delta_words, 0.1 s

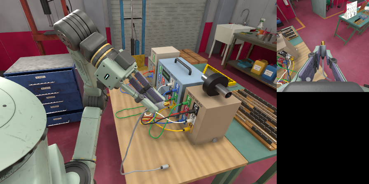R 36 229 282, 73 62 -31, -39 0 -92, 17. Base. Camera 1549, 0 57 82, 100 0 0

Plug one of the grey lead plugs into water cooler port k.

R right 0 close 17 B501503500
